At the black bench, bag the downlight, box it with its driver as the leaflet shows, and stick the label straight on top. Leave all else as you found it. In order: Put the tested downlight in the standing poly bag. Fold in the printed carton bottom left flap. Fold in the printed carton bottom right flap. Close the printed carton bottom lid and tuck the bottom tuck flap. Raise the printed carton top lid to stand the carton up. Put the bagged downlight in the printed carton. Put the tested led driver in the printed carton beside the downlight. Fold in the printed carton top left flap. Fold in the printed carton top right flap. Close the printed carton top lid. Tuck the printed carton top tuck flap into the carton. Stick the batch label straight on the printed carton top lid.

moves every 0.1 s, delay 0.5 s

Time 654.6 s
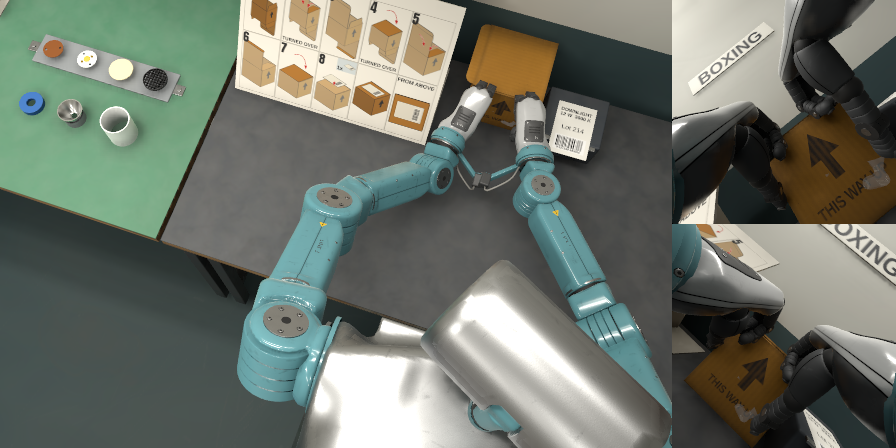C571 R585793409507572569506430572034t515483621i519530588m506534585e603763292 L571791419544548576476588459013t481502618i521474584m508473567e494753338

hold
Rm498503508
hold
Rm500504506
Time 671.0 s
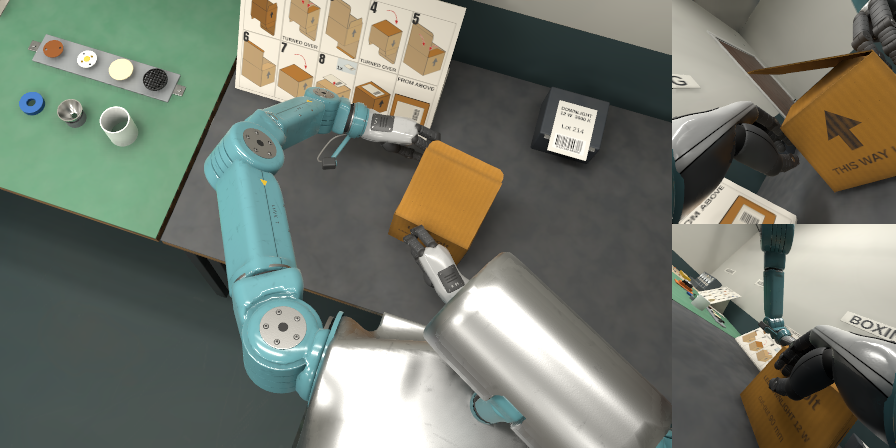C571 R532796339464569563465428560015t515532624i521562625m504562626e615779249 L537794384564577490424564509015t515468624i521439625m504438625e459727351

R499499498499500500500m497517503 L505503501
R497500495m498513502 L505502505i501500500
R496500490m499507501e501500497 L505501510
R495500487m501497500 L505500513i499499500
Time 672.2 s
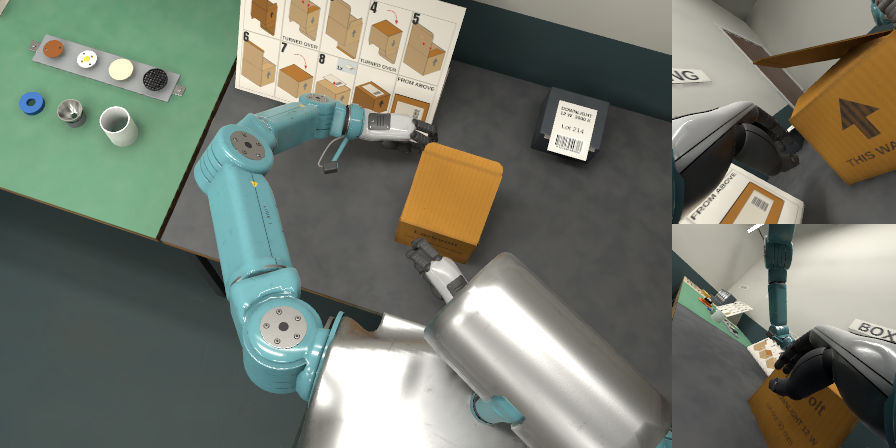C571 R533795332458569559460428557015t515532624i521562625m504563626e622777248 L537795388564577497423564504015t515468624i521439625m504438625e459728350

hold
hold
hold
hold
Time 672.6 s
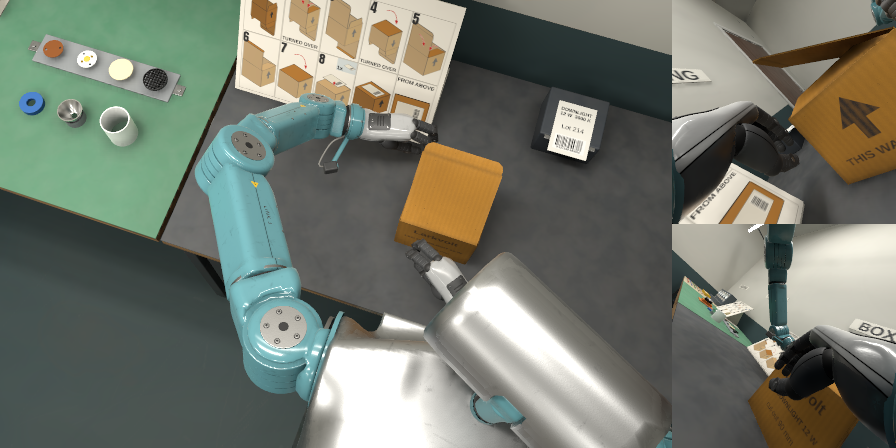C571 R533795332458569559460428557014t515532624i521562625m504562625e622777248 L538795388564577497423564504015t515468624i521439625m504438625e459728350

hold
hold
B497505500
B491517500
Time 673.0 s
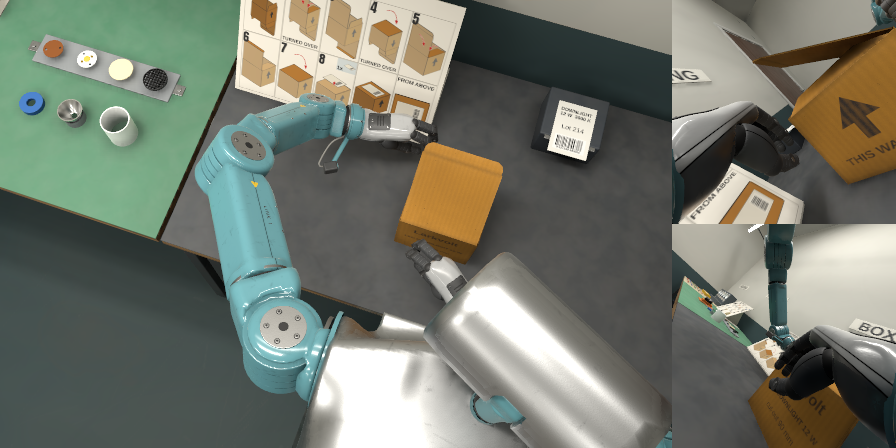C571 R533795332458569559460428557014t515532624i521562625m504561625e622777249 L538795388564577497423564504015t515468624i521439625m504438625e459728350

B484531499
B478541499
B475545499
B476544499
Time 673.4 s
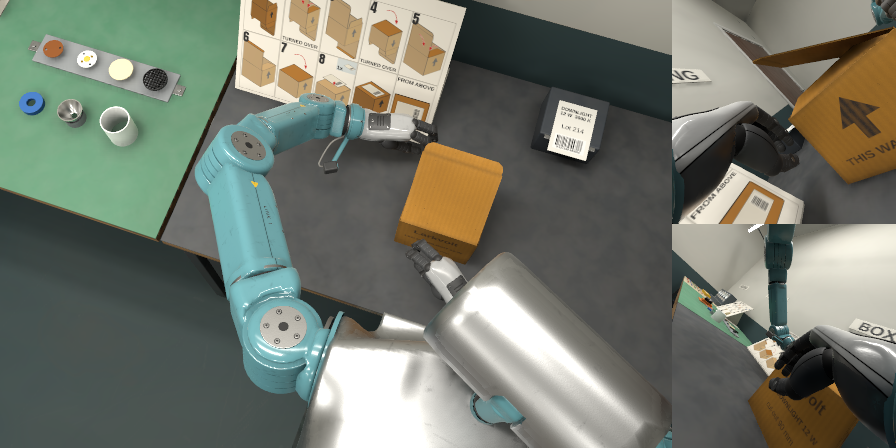C571 R532795332458569558460428557014t515532624i521562625m504561625e621777248 L537795388564577497423564504015t515468624i521439625m504438625e458728350

B480537499
B487524500
B495510500
hold
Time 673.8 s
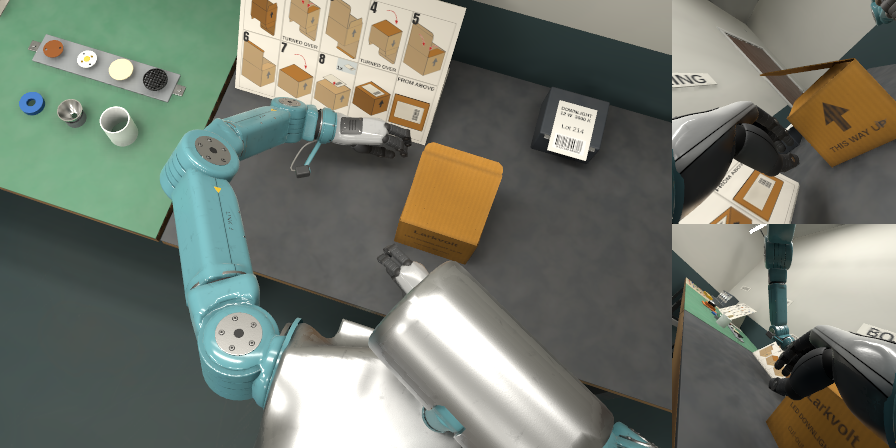C571 R514795329458569559460428557014t515532624i521562625m504561625e603776245 L519795385564577497423564504015t515468624i521439625m504438625e440728347

hold
hold
hold
hold
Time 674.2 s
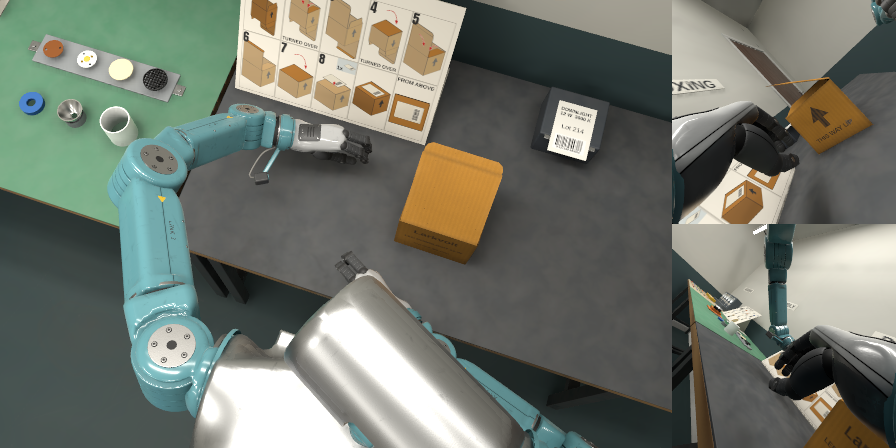C571 R501795327459570559460428557014t515532624i521562625m504561625e590777243 L506795383564577497424564504015t515468624i521439625m504438625e427728345

hold
hold
hold
hold
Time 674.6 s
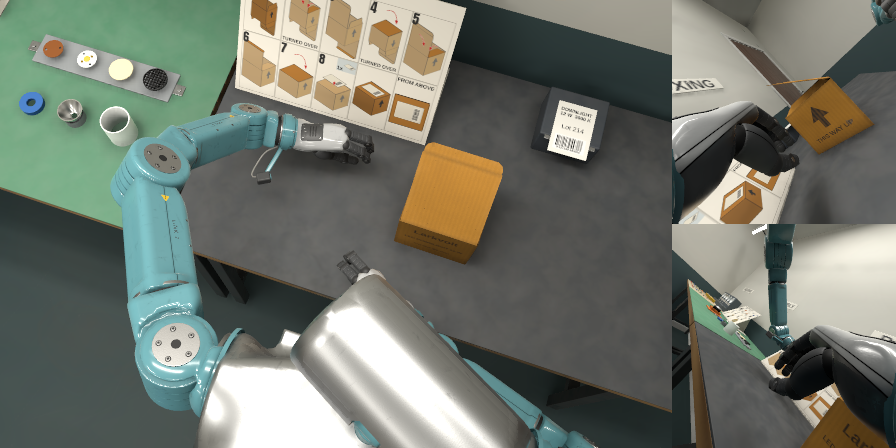C571 R502795327458570559460428557014t515532624i521562625m504561625e591777243 L507795383564577497423564504015t515468624i521439625m504438625e428728345

hold
hold
hold
hold
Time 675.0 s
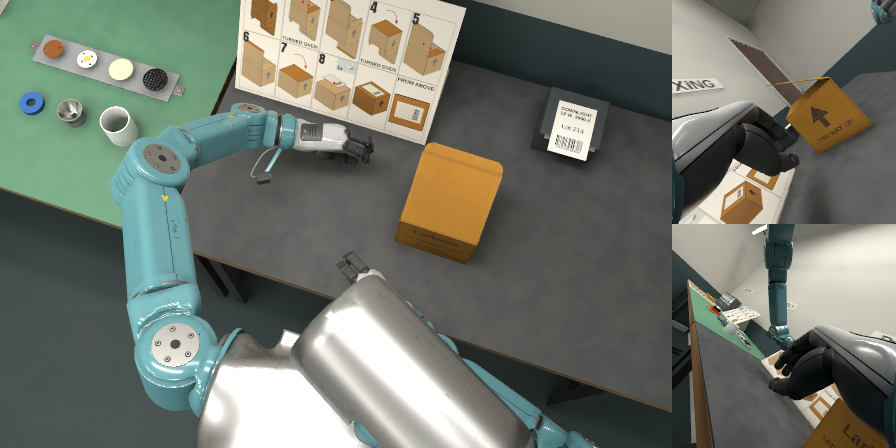C571 R502795327458569559460428557014t515532624i521562625m504561625e591777243 L507795383564577497423564504015t515468624i521439625m504438625e428728345

hold
hold
hold
hold
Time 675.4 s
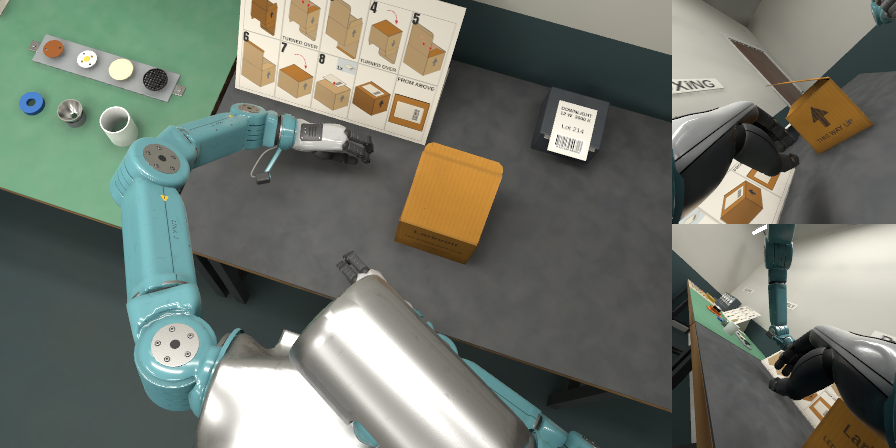C571 R502795327458569559460428557014t515532624i521562625m504561625e591777243 L507795383564577497423564504015t515468624i521439625m504438625e428728345

hold
hold
hold
hold
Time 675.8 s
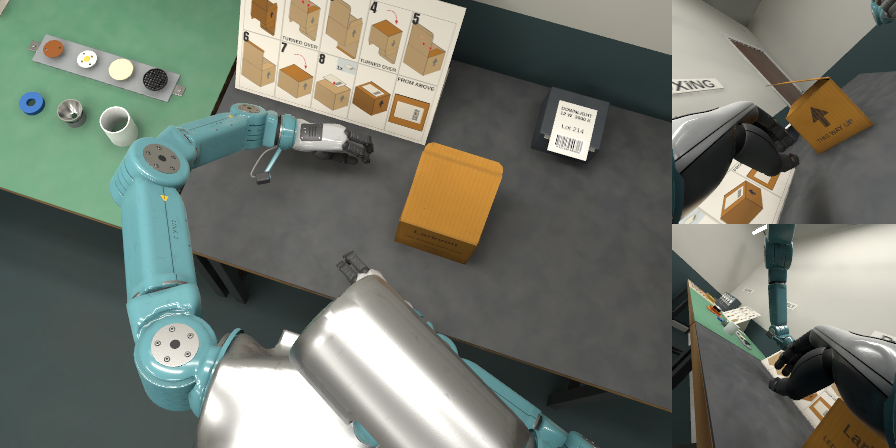C571 R502795327458569559460428557014t515532624i521562625m504561625e591777243 L507795383564577497423564504015t515468624i521439625m504438625e428728345

hold
hold
hold
hold
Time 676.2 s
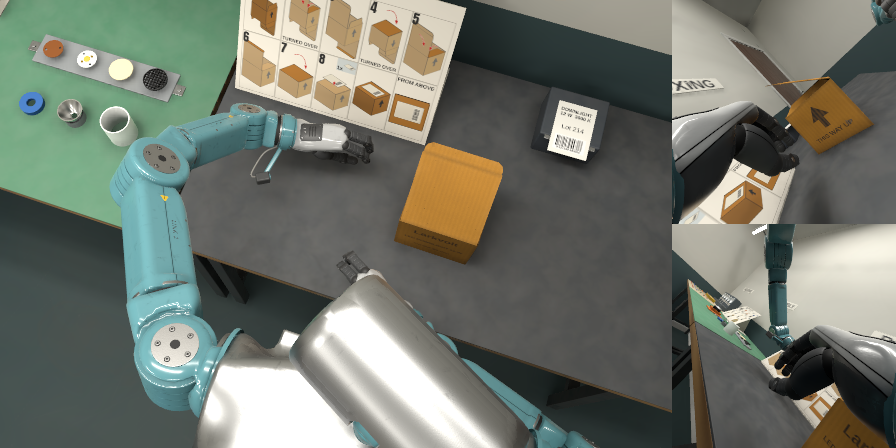C571 R502795327458569559460428557014t515532624i521562625m504561625e591777243 L507795383564577497423564504015t515468624i521439625m504438625e428728345

hold
hold
hold
hold
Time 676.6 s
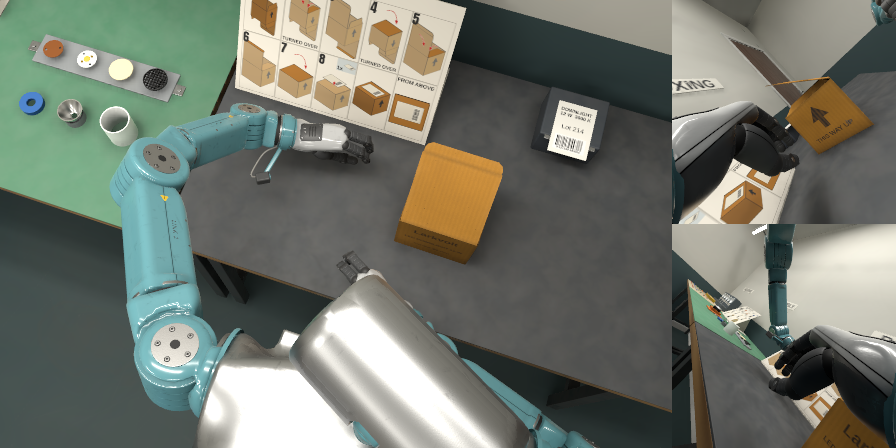C571 R502795327458569559460428557014t515532624i521562625m504561625e591777243 L507795383564577497423564504015t515468624i521439625m504438625e428728345

hold
hold
hold
hold
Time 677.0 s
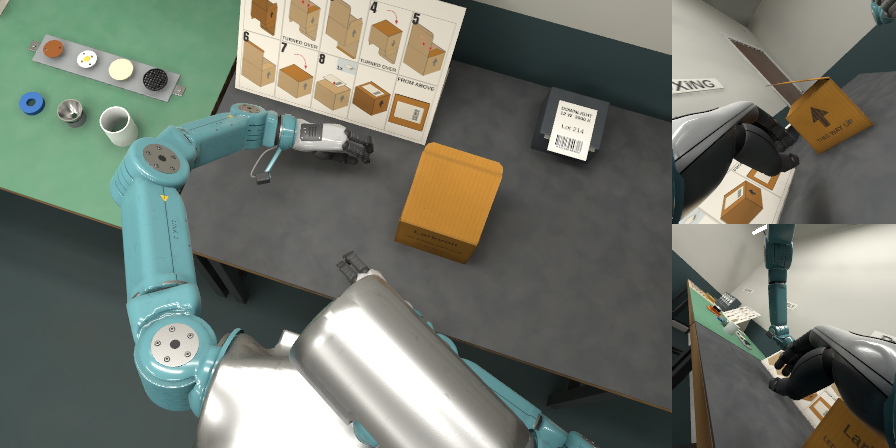C571 R502795327458569559460428557014t515532624i521562625m504561625e591777243 L507795383564577497423564504015t515468624i521439625m504438625e428728345

hold
hold
hold
hold
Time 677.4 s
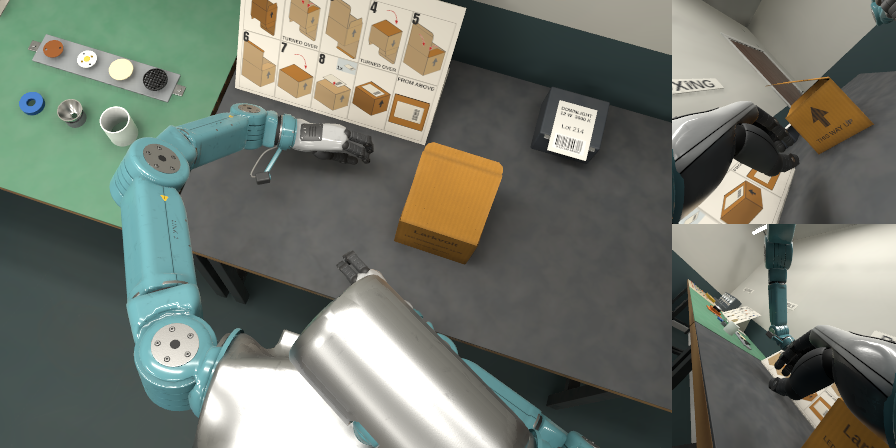C571 R502795327458569559460428557014t515532624i521562625m504561625e591777243 L507795383564577497423564504015t515468624i521439625m504438625e428728345

hold
hold
hold
hold
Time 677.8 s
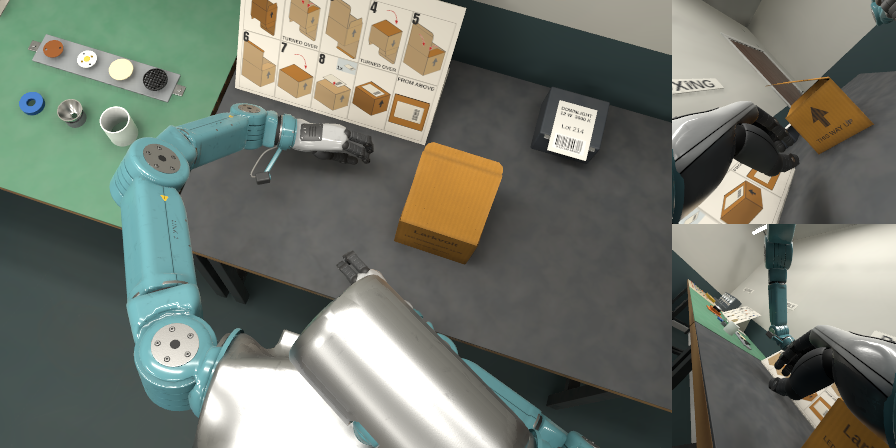C571 R502795327458569559460428557014t515532624i521562625m504561625e591777243 L507795383564577497423564504015t515468624i521439625m504438625e428728345

hold
hold
hold
hold
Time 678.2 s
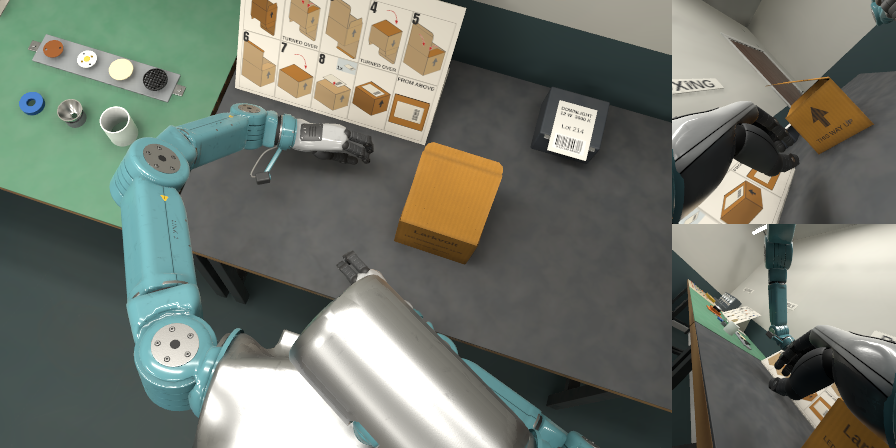C571 R502795327458569559460428557014t515532624i521562625m504561625e591777243 L507795383564577497423564504015t515468624i521439625m504438625e428728345

hold
hold
hold
hold
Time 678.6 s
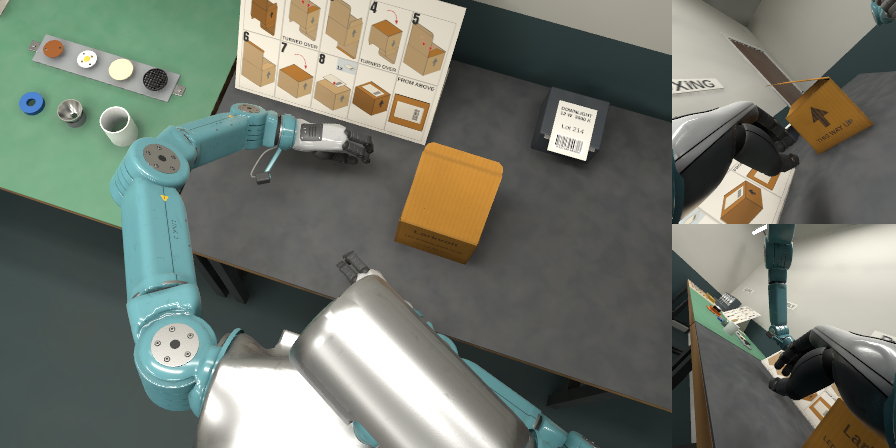C571 R502795327458569559460428557014t515532624i521562625m504561625e591777243 L507795383564577497423564504015t515468624i521439625m504438625e428728345

hold
hold
R519491506498500499500t500495500i500505500m500505500 L506484491500496501500t500505500i500495500m500495500
R538482512497500498500t500489500i500511500m500511500 L513468482499491503500t500511500i500489500m500489500
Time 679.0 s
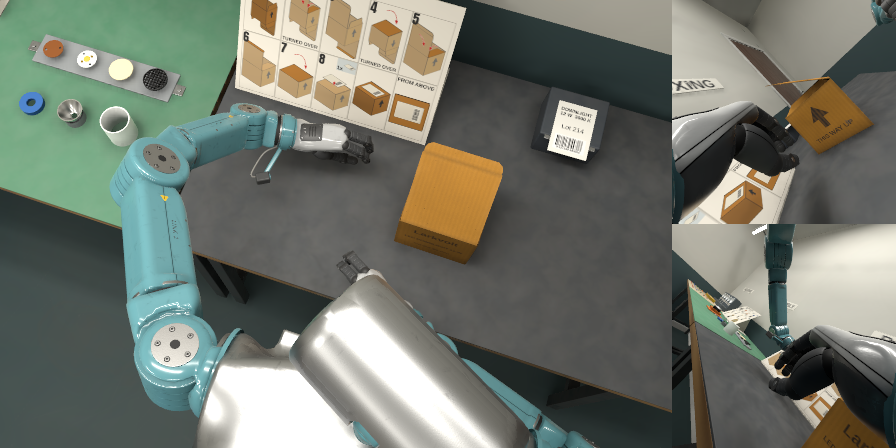C571 R502795327458569559460428557014t515532624i521562625m504561625e591777243 L507795383564577497423564504015t515468624i521439625m504438625e428728345

R548476515496500497500t500484500i500516500m500514500 L516459477499489504500t500516500i500484500m500485500
R548476514496500497500t500482500i500518500m500518500 L516458475499489504500t500518500i500482500m501484500
R548476515496500497500t500485500i500514500m500515500 L516458475499489503500t500519500i500482500m501483500
R548477516496500497500 L517460475499490503500i500487500m500487500
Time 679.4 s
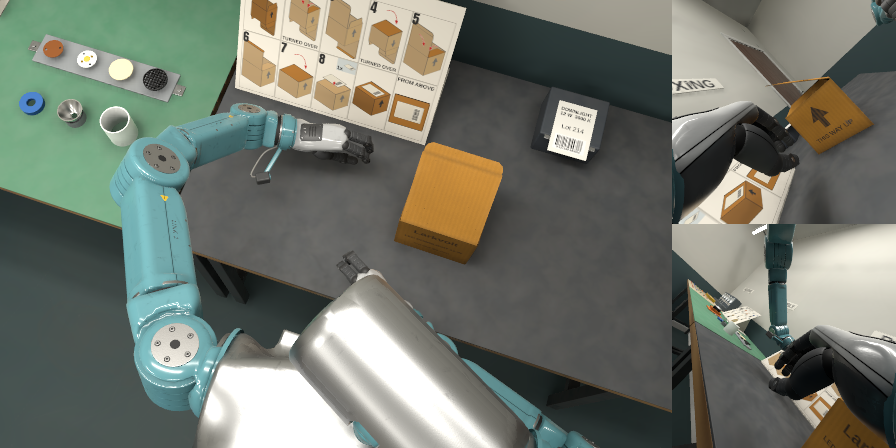C571 R504794328459570558460429558015t515532624i522562625m504562625e594775244 L508793382564577498423564502016t515469624i521438625m504438625e425726345

R548477516496500497500 L520466475499490503500
R549477515496500497500 L522472475499490504500
R548476515496499497500 L525482475499490504500
R548476515495499497500 L529490476499489504500
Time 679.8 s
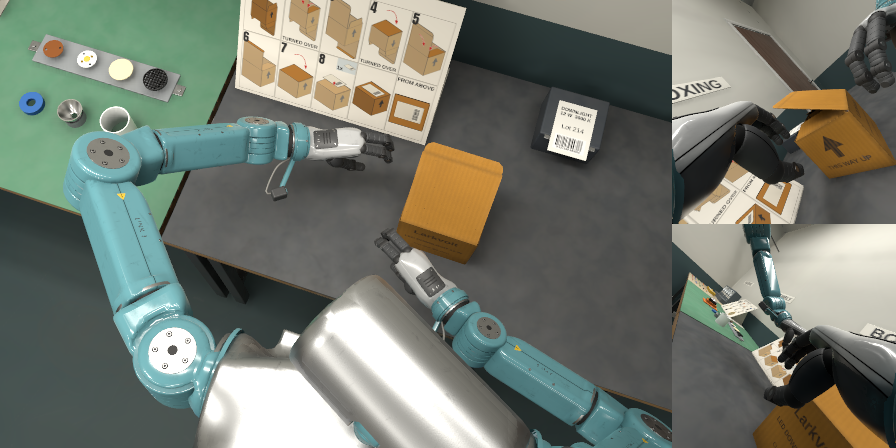C571 R525784334462575554457434562053t515513625i522582625m504581625e614760252 L514776372559581507420559488054t515488625i521418626m504419625e412716341

R549477516495500497500 L534500478500488503500
R548477516496500497500 L538507478500488503500
R545478514496500497500 L538511479499489503500
R542479514496500497500 L536512480499490503500
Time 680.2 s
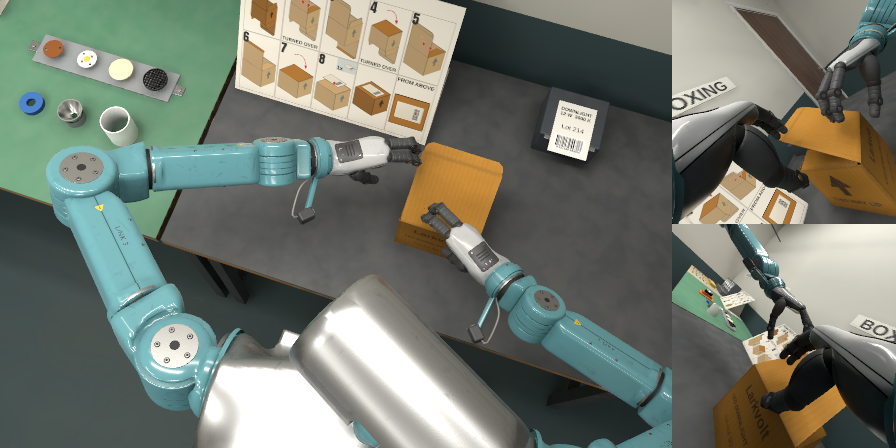C571 R545774340465580549454440565062t515508624i522585625m504585625e628740254 L523764362552584514420554476070t515496624i521411626m504411625e409724338

R540482515496500497500 L527510485500493502500e537520499
R537486517496500497500 L513505492501496501500
R529494520496500497500
R518505522495500496500
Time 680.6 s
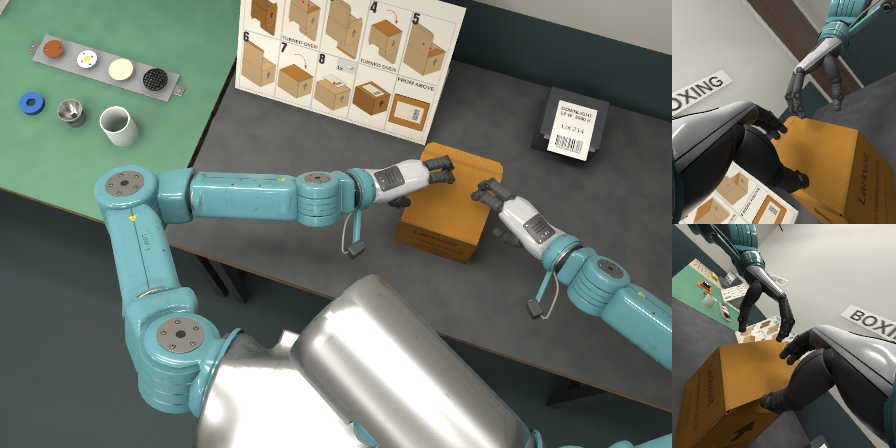C571 R563766346468584544451445568062t515508624i522585625m504585625e634723255 L536765354546586520422550463070t515496624i521411626m504411625e420738338

R504518525495500496500 L500500500
R492530528496501496500
R484538530496500497500
R480541530496500497500
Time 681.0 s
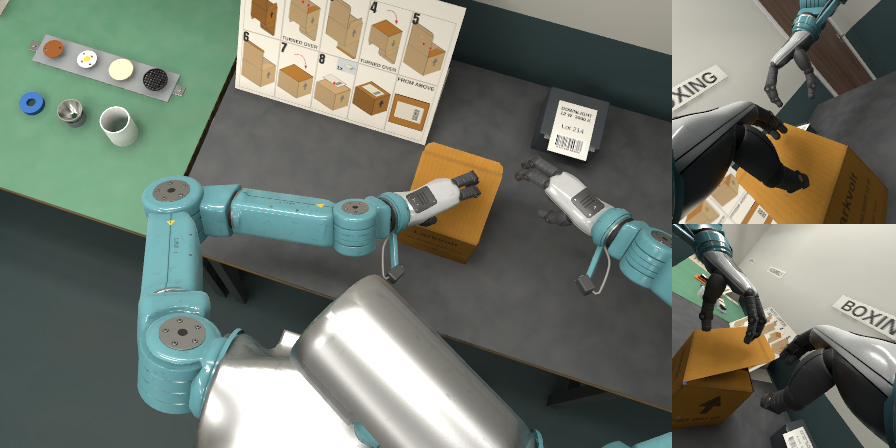C571 R581760353471587539449451571062t515508624i522585625m504585625e634697260 L545768349542588524424548456070t515496624i521411626m504411625e434747338

R480539528496500497500
R483533523497501497500
R487525518498501498500
R491519513499500499500
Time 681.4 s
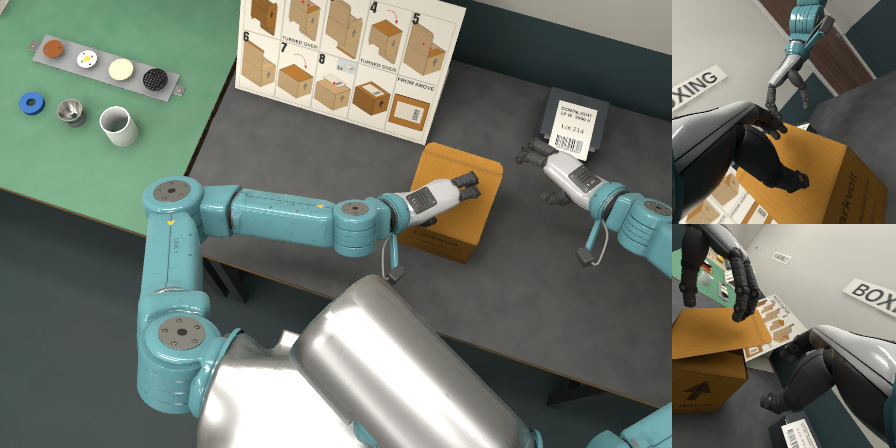C571 R580769363475591534447458574062t515508624i522585625m504585625e630697271 L545768349542588524424548456070t515496624i521411626m504411625e434747338

R494513509499500499500
R497507505
R499503502
hold
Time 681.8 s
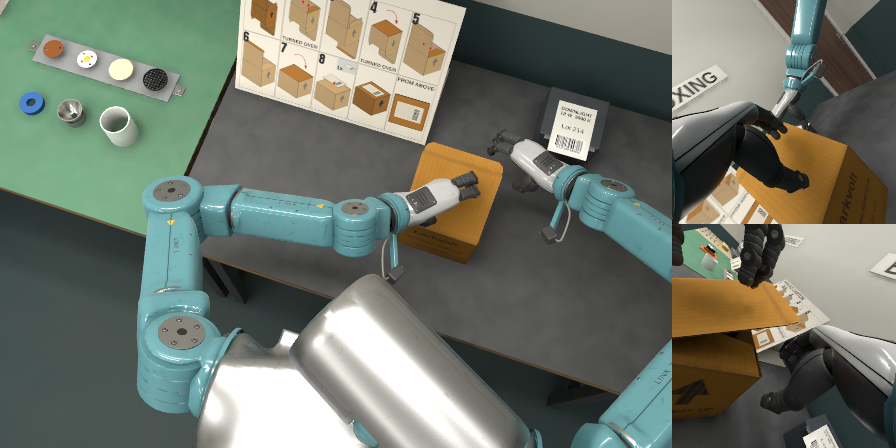C571 R572785374479594528446465576062t515508624i522585625m504585625e618708289 L545768349542588524424548456070t515496624i521411626m504411625e434747338

hold
hold
hold
hold
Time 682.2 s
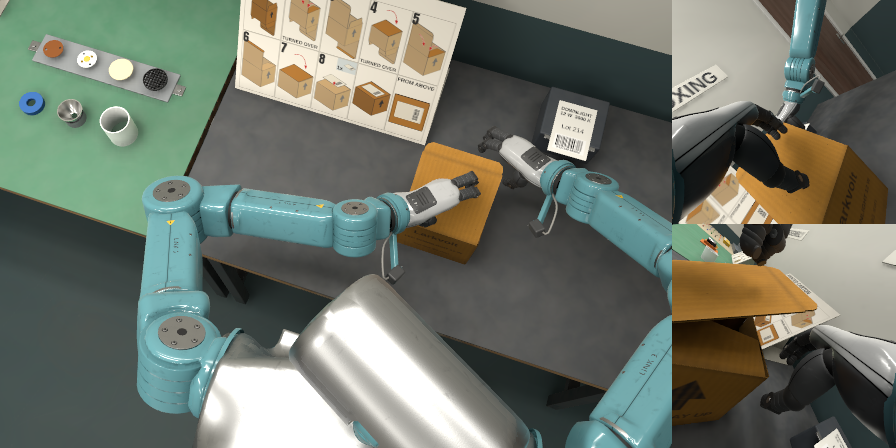C571 R571789377480594527445466576062t515508624i522585625m504585625e615710292 L545768349542588524424548456070t515496624i521411626m504411625e434747338

hold
hold
hold
hold
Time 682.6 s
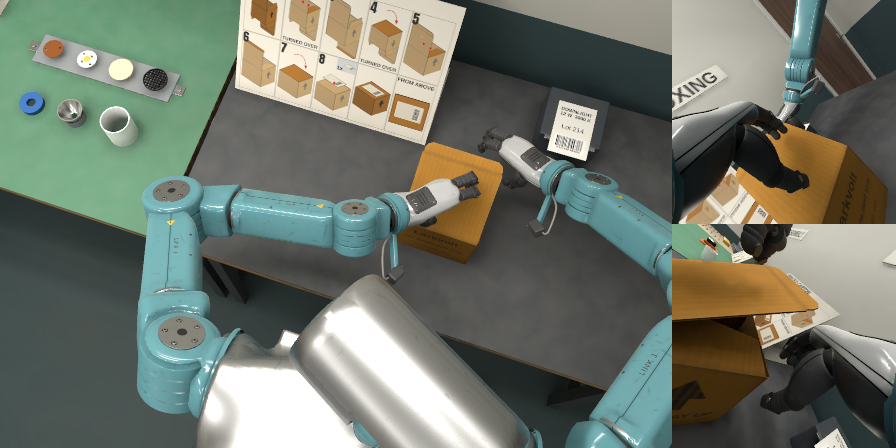C571 R571789377480594528445466576062t515508624i522585625m504585625e615710292 L545768349542588524424548456070t515496624i521411626m504411625e434747338

hold
hold
hold
hold
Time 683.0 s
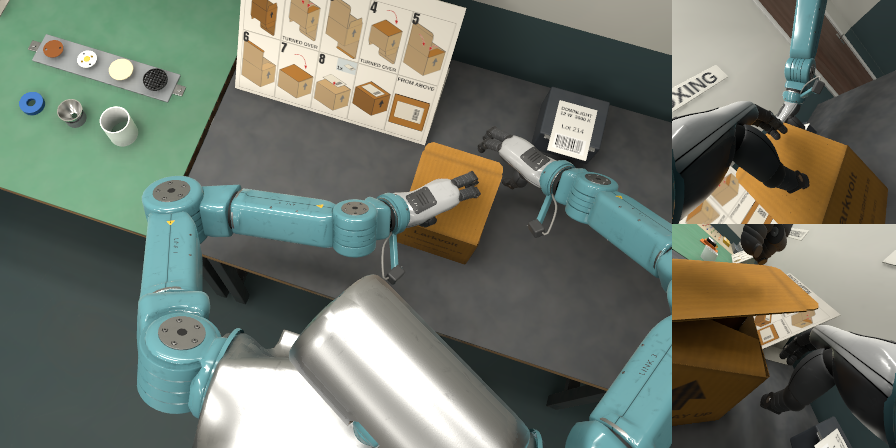C571 R571789377480594528445466576062t515508624i522585625m504585625e615710292 L545768349542588524424548456070t515496624i521411626m504411625e434747338

L501501500
L503506503500497500500
L505511505499493501500
L505515503499492501500
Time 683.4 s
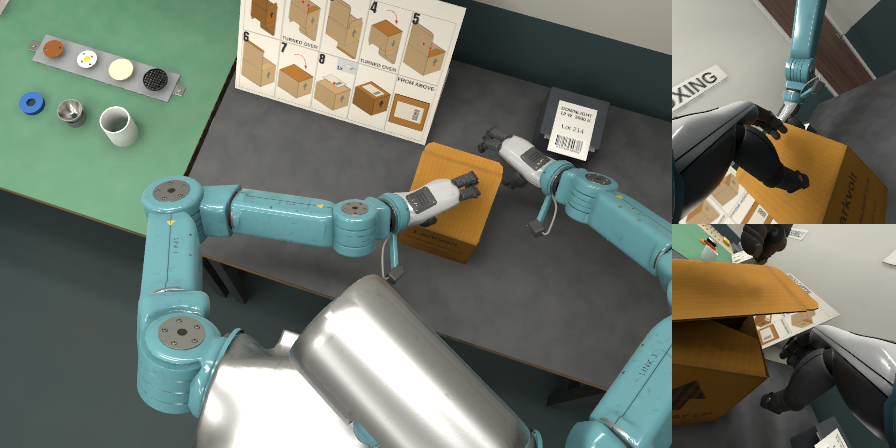C571 R571789377480594528445466576062t515508624i522585625m504585625e615710292 L545768349542588524424548456070t515496624i521411626m504411625e434747338

L504516499499494501500
L501519494499497501500
L499520491499499502500
L497518490
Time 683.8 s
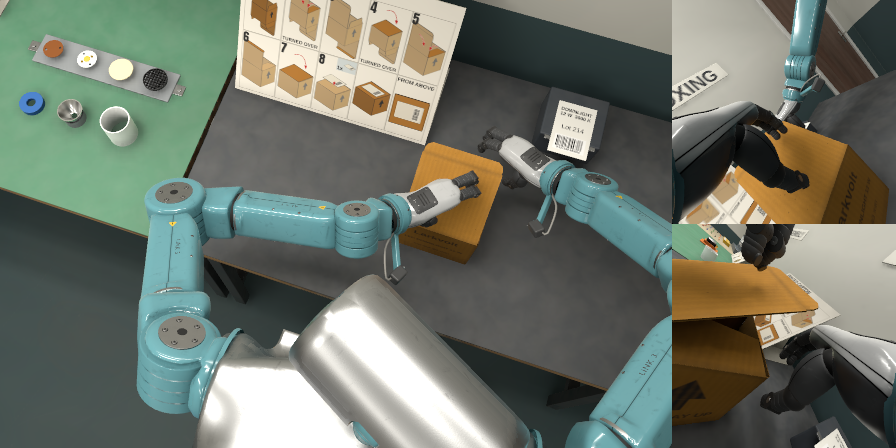C571 R571789377480594528445466576062t515508624i522585625m504585625e615710292 L546771350540588525426548453070t515496624i521411626m504411625e436749337

R499498500500500499500 L497516491499500502500
R498489499501500496500 L498513494
R497479497501500493500 L499510497499500502500e501500500
R496479490502500492500 L500508499m501500501
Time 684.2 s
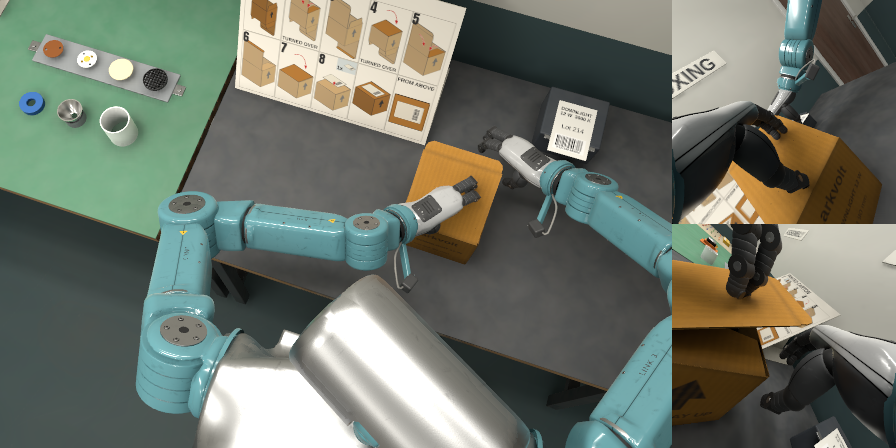C571 R571789377480594528445466576062t515508624i522585625m504585625e615710292 L547778348537589526428546448070t515496624i521411626m504411625e439754333

R494485485503501493500 L501507500499500501500
R494493484503501495500 L503506501499500501500
R495499487502500497500 L505505502499500502500
R496501492 L504504502
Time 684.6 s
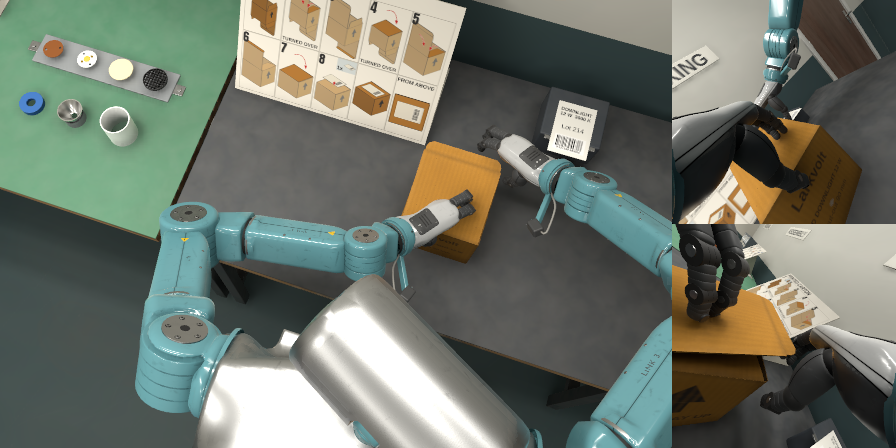C571 R570784376485595528443468576062t515508624i522585625m504585625e615706291 L546784345535590525427543447070t515496624i521411626m504411625e438756331

R498501496500500499500
hold
Lm499500499
R500500500
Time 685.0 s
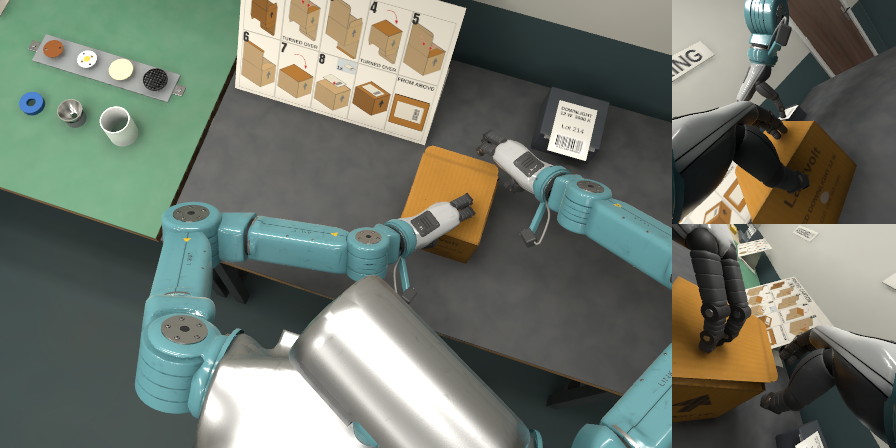C571 R568780370493594532442470575062t515508624i522585625m504585625e621706286 L547787346533591524426541447070t515496624i521411626m505411626e440757332

hold
hold
hold
hold
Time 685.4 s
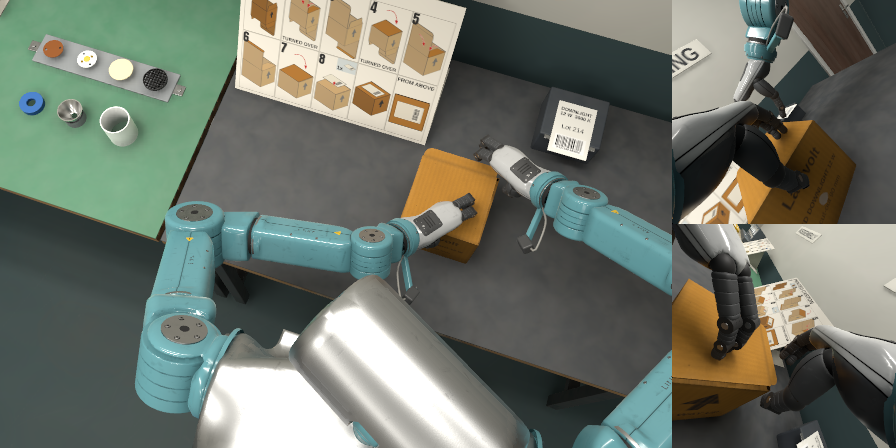C571 R568780369494594532441470575062t515508624i522585625m504585625e621706285 L547787346533591524426541447070t515496624i521411626m505410626e440757332

hold
hold
hold
hold
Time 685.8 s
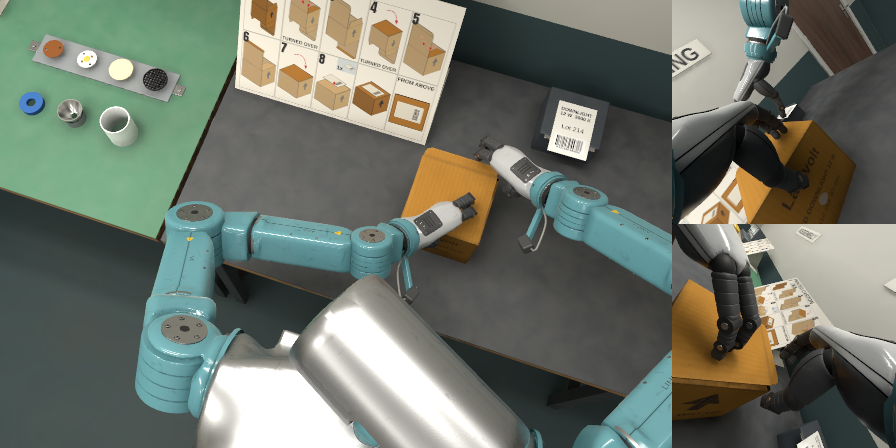C571 R568780369493594532441470575062t515508624i522585625m504585625e621706285 L547787346533591524426541447070t515496624i521411626m504410625e440757332

Lm500500501
hold
hold
hold
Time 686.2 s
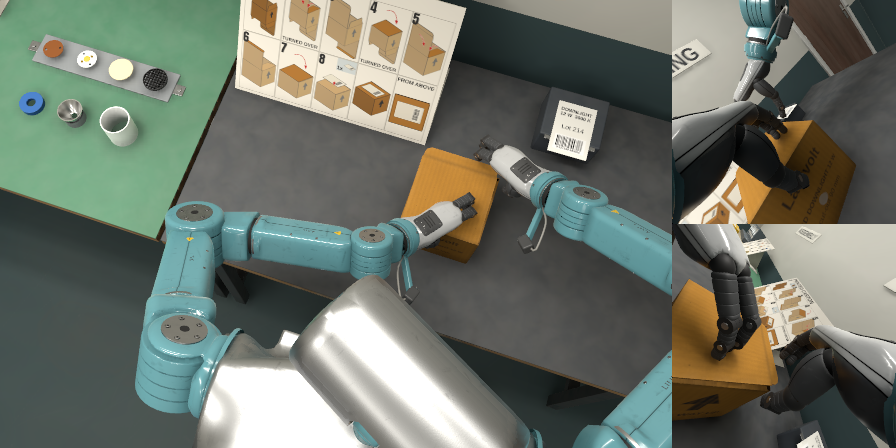C571 R568780369493594532441470575062t515508624i522585625m504585625e621706285 L547787346533591524426541447070t515496624i521411626m504410625e440757332

Lm501501500
hold
hold
hold
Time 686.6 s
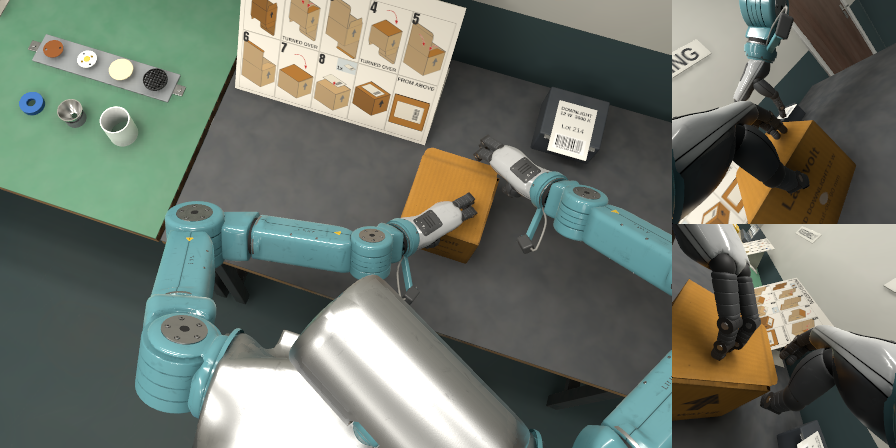C571 R568780369493594532441470575062t515508624i522585625m504585625e621706285 L547787346533591524426541447071t515496624i521411626m504410626e440757332

hold
hold
Lm500501499
hold
Lm499501499
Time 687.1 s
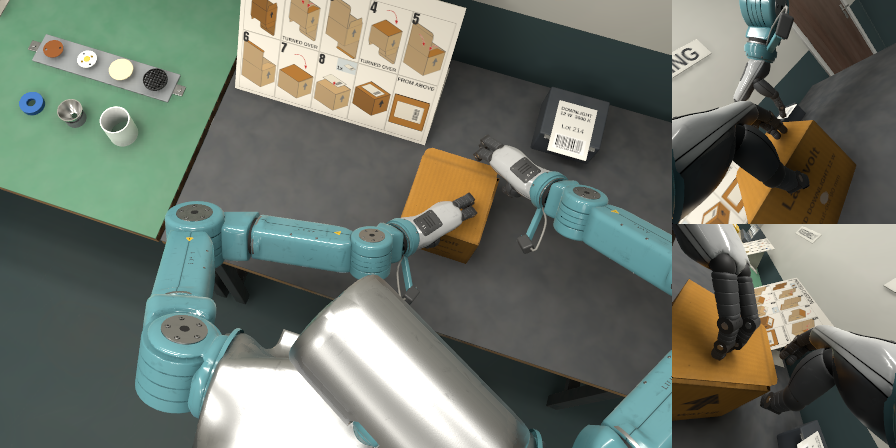C571 R568780369493594532441470575062t515508624i522585625m504585625e621706285 L547787346533591524426541447070t515496624i521411626m505410626e440757332

hold
Lm499500500
hold
hold
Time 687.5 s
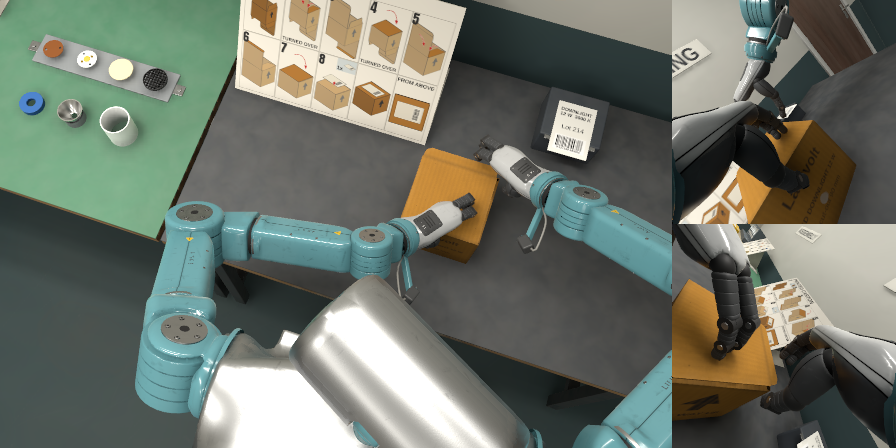C571 R568780369493594532441470575062t515508624i522585625m504585625e621706285 L547787346533591524426541447070t515496624i521411626m505411625e440757332

Lm500500501
hold
hold
hold
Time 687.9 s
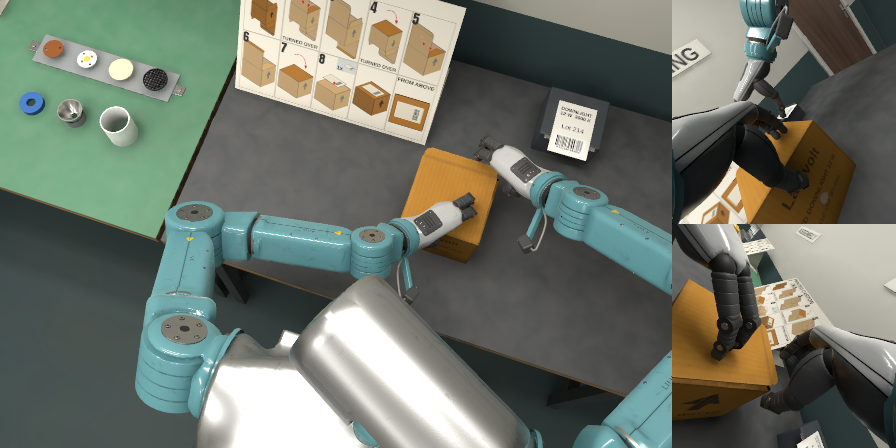C571 R568780369493594532441470575062t515508624i522585625m504585625e621706285 L547787346533591524426541447070t515496624i521411626m504411625e440757332

hold
Lm501499500
hold
hold
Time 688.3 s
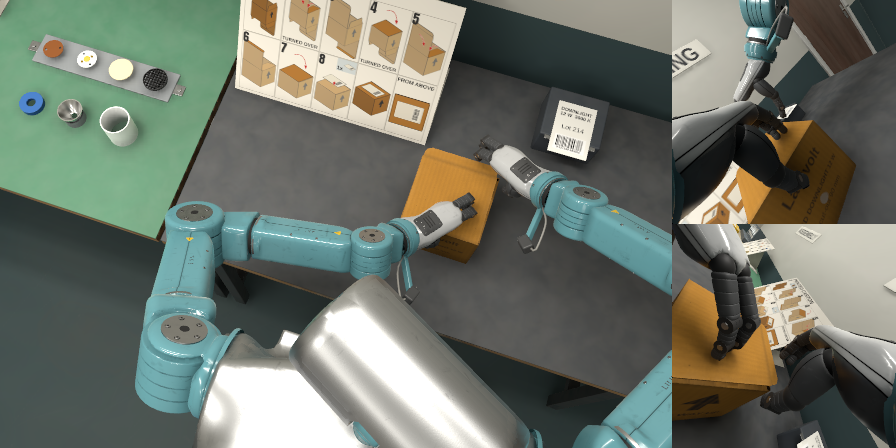C571 R568780369493594532441470575062t515508624i522585625m504585625e621706285 L547787346533591524426541447070t515496624i521411626m504411625e440757332

hold
hold
hold
hold
Lm499500500
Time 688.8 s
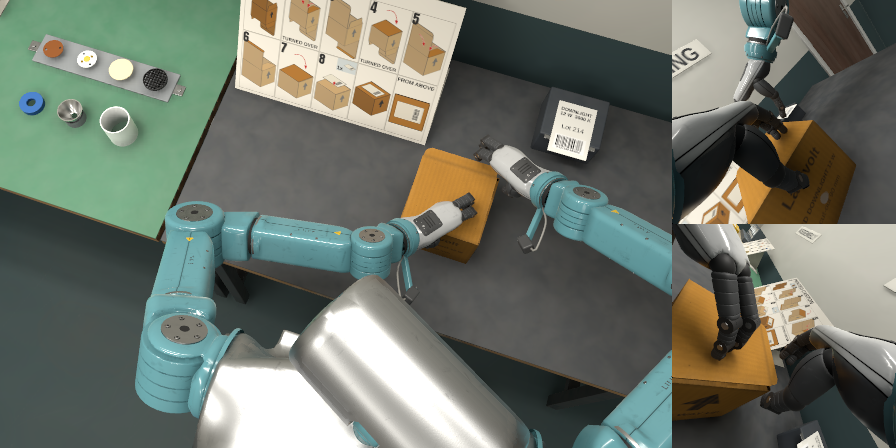C571 R568780369493594532441470575062t515508624i522585625m504585625e621706285 L547787346533591524426541447070t515496624i521411626m504410625e440757332

hold
Lm499501500
hold
Lm500501500
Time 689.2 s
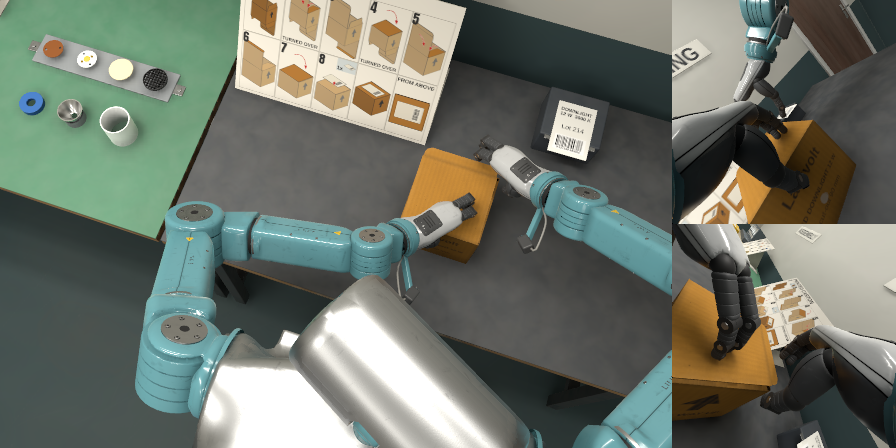C571 R568780369493594532441470575062t515508624i522585625m504585625e621706285 L547787346533591524426541447071t515496624i521411626m505410625e440757332

hold
hold
hold
hold
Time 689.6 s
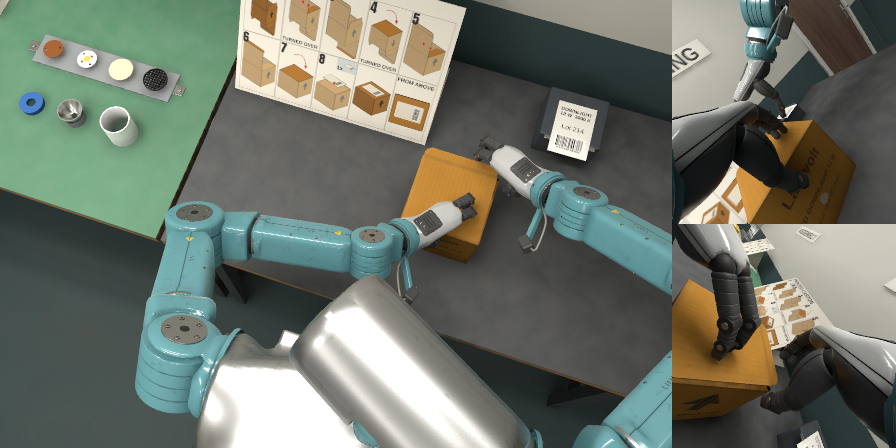C571 R568780369493594532441470575062t515508624i522585625m504585625e621706285 L547787346533591524426541447071t515496624i521411626m504410625e440757332

hold
Lm501501500
hold
hold
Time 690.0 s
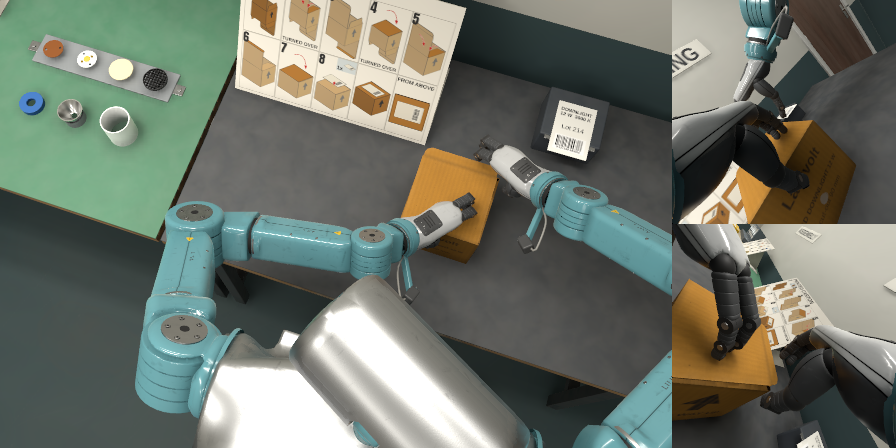C571 R568780369493594532441470575062t515508624i522585625m504585625e621706285 L547787346533591524426541447071t515496624i521411626m504410625e440757332

hold
hold
hold
hold
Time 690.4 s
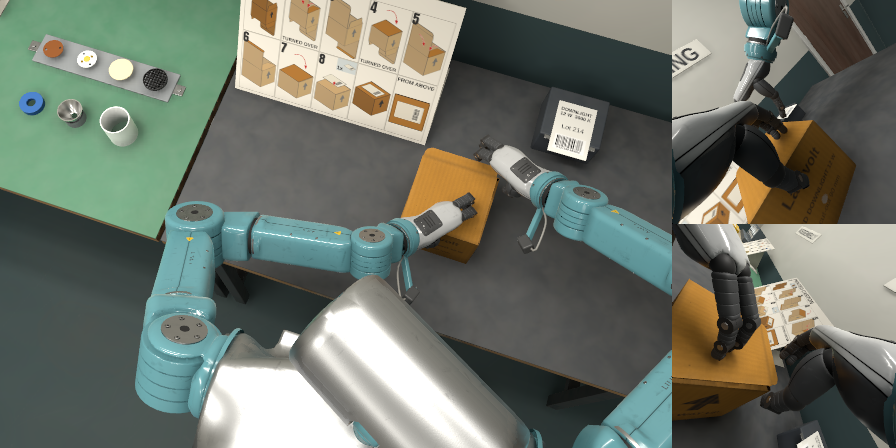C571 R568780369493594532441470575062t515508624i522585625m504585625e621706285 L547787346533591524426541447070t515496624i521411626m504410625e440757332

hold
Lm499501500
hold
hold
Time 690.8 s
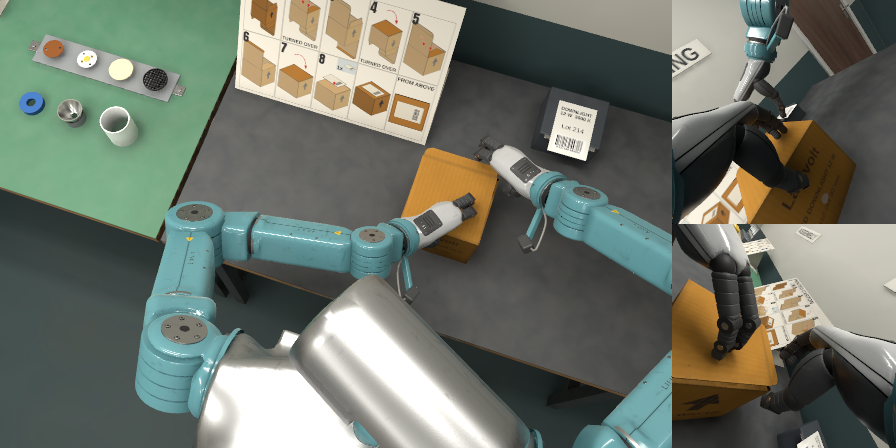C571 R568780369493594532441470575062t515508624i522585625m504585625e621706285 L547787346533591524426541447070t515496624i521411626m505410625e440757332

hold
hold
hold
R501506500 L502500502499500501500
